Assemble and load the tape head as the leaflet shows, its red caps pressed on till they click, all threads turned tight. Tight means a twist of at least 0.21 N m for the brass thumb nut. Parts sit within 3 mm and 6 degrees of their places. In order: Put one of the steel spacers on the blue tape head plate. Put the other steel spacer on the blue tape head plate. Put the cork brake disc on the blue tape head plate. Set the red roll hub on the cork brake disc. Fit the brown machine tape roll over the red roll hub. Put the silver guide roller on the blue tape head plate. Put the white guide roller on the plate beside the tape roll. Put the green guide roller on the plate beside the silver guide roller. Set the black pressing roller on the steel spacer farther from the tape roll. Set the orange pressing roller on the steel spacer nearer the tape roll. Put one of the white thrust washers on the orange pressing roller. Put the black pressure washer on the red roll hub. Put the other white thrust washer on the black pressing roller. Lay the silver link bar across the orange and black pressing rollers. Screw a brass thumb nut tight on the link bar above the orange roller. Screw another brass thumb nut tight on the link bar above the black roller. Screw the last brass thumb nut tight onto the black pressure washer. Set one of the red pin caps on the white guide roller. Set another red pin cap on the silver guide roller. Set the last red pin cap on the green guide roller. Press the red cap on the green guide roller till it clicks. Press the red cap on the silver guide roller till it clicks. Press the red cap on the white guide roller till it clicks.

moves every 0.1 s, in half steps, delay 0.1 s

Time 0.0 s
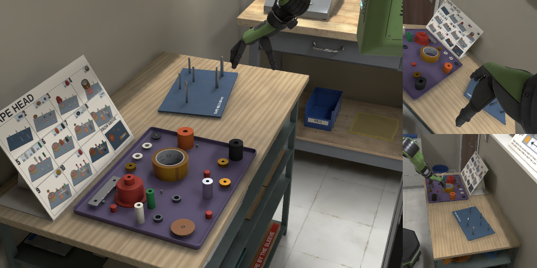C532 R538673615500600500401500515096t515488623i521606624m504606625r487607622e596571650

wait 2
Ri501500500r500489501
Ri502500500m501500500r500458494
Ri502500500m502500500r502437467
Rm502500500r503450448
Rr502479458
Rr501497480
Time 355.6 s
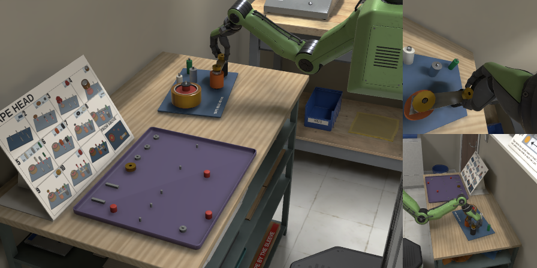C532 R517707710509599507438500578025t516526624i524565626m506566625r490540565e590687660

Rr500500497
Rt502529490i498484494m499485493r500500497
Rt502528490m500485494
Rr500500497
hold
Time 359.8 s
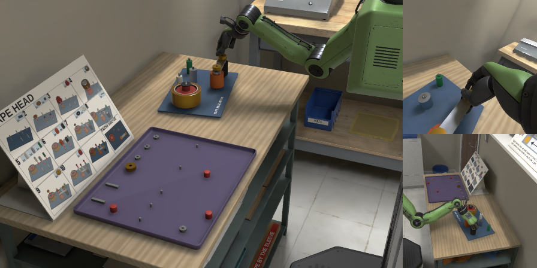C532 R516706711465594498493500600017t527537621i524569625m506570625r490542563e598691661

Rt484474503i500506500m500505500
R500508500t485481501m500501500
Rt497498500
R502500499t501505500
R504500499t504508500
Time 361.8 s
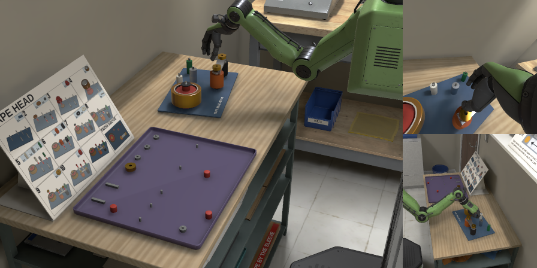C532 R503698690478597489456500590040t515520624i524575625m507574625r490540566e583690650

R453498435504466494500
R453498435504466494500
R453498435504464494500
R453498435505464496500
R453500435505466496500
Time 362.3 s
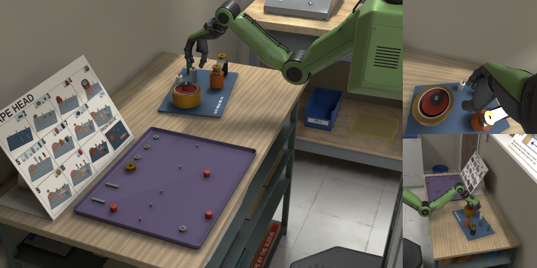C532 R491698673488598487429500570040t515520624i524575625m507574625r490540566e573688640

R453500435505466496500
R454500432505466496500
R453498430506464498500
R453500430507464497500
R450500429507466497500
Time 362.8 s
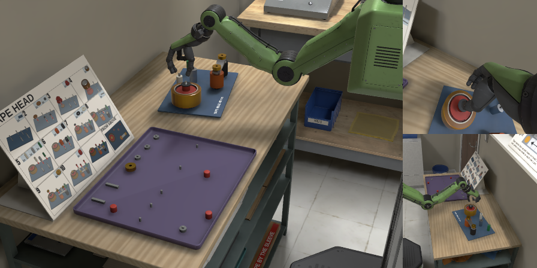C532 R477698654496599491409500541040t515520624i524575625m507574625r490540566e564682630

R450502427506466498500
R448502424508466499500
R448502424508466499500
R453500430506470500500
R459502439506474500500
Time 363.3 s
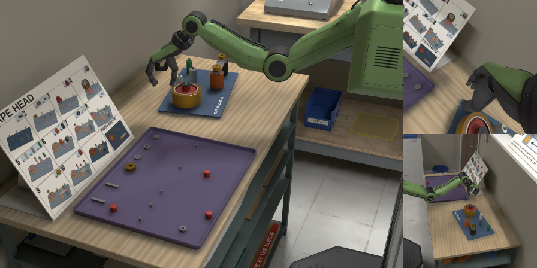C532 R464698635500600497401501511040t515520624i524575625m507574625r490540566e555673621

R468502452504480500500
R477502464503486501500
R487502477503492501500
R492504486501496502500
hold
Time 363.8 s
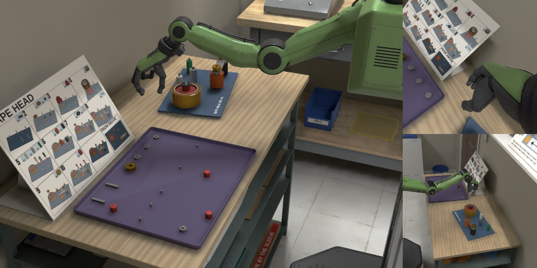C532 R458699627500600500400500499040t515520624i524575625m507574625r490540566e552667618

R499502498500500500500
hold
hold
hold
B500500509
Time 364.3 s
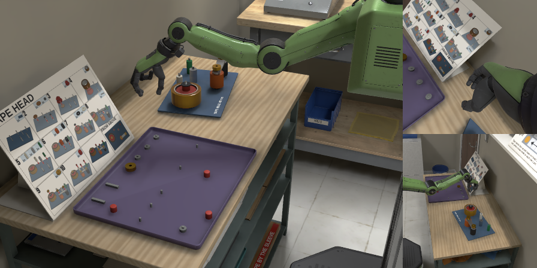C532 R457699627500600500400500499040t515520624i524575625m507574625r490540566e552667618

B500500525
R499500496 B500500543
R498500494 B500500556
B500500564
B500500566
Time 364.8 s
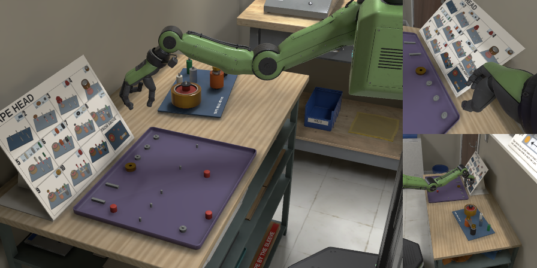C532 R450699598500600500402500483040t515520624i524575625m507574625r490540566e544667604

B500500563
B500500554
B500500541
B500500524
hold
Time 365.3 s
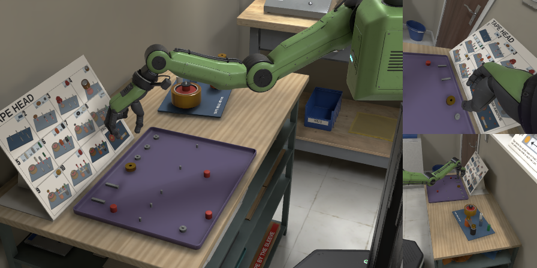C532 R447699565500600500406500465040t515520624i524575625m507574625r490540566e539667589

R501500504
hold
hold
hold
R501510497t500501500i500498500m500498500
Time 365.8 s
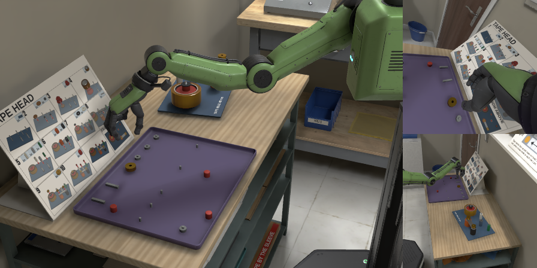C532 R447699566500600500406500465040t515520624i524575625m507574625r490540566e539667589

R501522497t500503500i500499500
R503540497t500508499i500496500m500496499r500500498
R502554495t500502500i500499500m500499500r500500501
R502572495t500498500r500500501
R501580497
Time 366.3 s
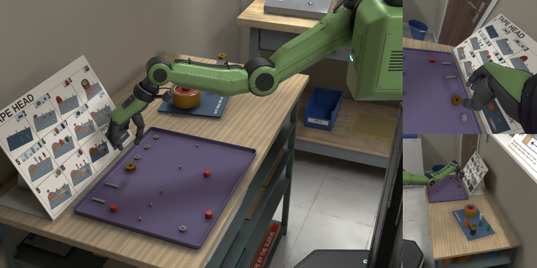C532 R447711565500600500406500465033t515523624i524572625m507572625r490540566e540670589

R500572500m500501500
R500558500500502500500
R500540500
R500524500
R500512500
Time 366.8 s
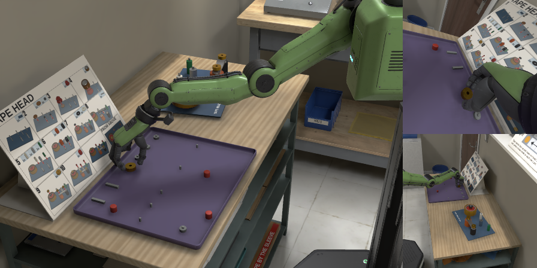C532 R447726565500600500406500466036t515521624i524572625m507572625r490540566e541671590

R500506500
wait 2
R500500500
hold
Rt500503500i500496500m500496500
Rt500504500m500495500
Ri500496500m500495500
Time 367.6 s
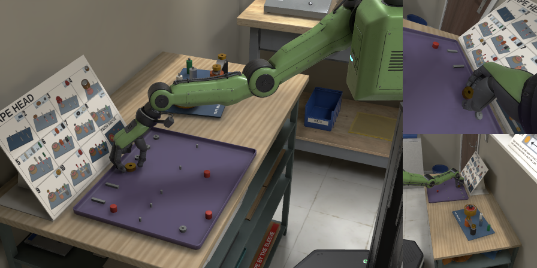C532 R447726565500600500406500466031t515523624i524570625m507570625r490540566e540671590

Rt500503500i500496500m500495500
Rt500503500i500496500m500499500
Rt500499500i500495500m500501500
Rt500503499i500499499m500498499
Rt501508498i499497499m499495498r500500498
